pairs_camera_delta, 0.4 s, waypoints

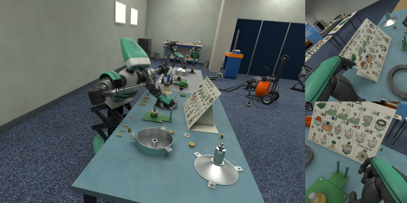R 77 35 1198, -7 70 71, 100 9 2, 31, tips 16 15 107, 16 78 107, 6 43 74, -10 40 66, -22 39 59. L 222 -298 1569, -5 98 21, -69 -19 70, 96, tips 15 12 123, 21 -106 124, 4 -106 125, -13 -107 122, -28 -104 102. Base. Camera 598, 8 -93 -37

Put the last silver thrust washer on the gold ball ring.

R: position x=+120 y=+54 z=-71 rotation rx=-2.0 ry=+24.8 rz=+8.8 grip=+1 thumb thumb_x=+0 thumb_y=+0 thumb_z=+0 index index_x=+0 index_y=+0 index_z=+0 middle middle_x=+0 middle_y=+0 middle_z=+0 ring ring_x=+0 ring_y=+0 ring_z=-1 little little_x=+1 little_y=+0 little_z=-1 | L: position x=+0 y=+0 z=+0 | base forward=+0 left=+0 turn_left=+0.0
